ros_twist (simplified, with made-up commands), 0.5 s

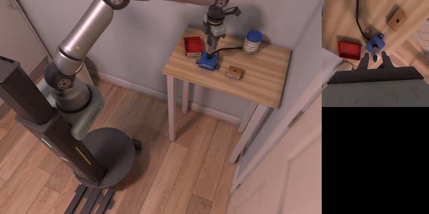R 446 -494 134, 0 0 -100, -74 -67 0, 38. Base. Camera -360 -642 890, 48 25 -84, 40 -92 -5

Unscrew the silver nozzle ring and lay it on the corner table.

twist: {linear: {x: 0.000, y: 0.000, z: 0.000}, angular: {x: 0.00, y: 0.00, z: -0.01}}
gripper: {position: 0.000}
cmd_vel: {linear: {x: 0.000, y: 0.000}, angular: {z: 0.000}}
